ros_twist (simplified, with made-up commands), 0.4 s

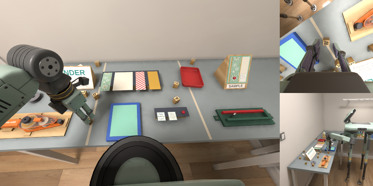R 439 204 67, 0 0 -100, 49 87 0, 40. Base. Head -3 52. Camera 231 -4 461, 61 -3 -79, -5 -100 0

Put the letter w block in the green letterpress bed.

twist: {linear: {x: 0.000, y: 0.001, z: -0.057}, angular: {x: 0.00, y: 0.00, z: 0.02}}
gripper: {position: 0.040}
cmd_vel: {linear: {x: 0.000, y: 0.000}, angular: {z: 0.000}}
head: {pan: 0.00, tilt: 0.00}
